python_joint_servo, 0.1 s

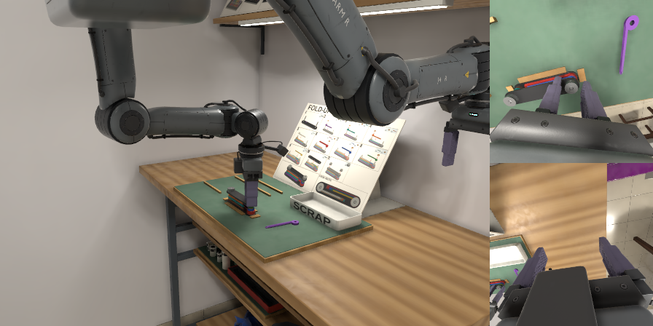R joints 39 -3 -5 61 2 -100 3, 636 -194 223, 0 0 -100, 0 -100 0, 94. L joints -4 0 10 93 -67 -89 -148, 369 235 60, 0 0 -100, -42 -91 0, 35. Torso joints 650. Base. Camera -161 -628 452, 49 83 -28, 86 -51 0
right.servo_j([0.680, -0.055, -0.080, 1.067, 0.043, -1.748, 0.054])
right.gripper.move(0.094)
left.servo_j([-0.066, 0.004, 0.169, 1.629, -1.168, -1.556, -2.576])
left.gripper.move(0.035)
torso.move(0.650)
base.move(0.000, 0.000, 0.000)

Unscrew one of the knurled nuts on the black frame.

right.servo_j([0.680, -0.055, -0.080, 1.067, 0.043, -1.749, 0.054])
left.servo_j([-0.066, -0.010, 0.183, 1.638, -1.177, -1.571, -2.582])
left.gripper.move(0.000)
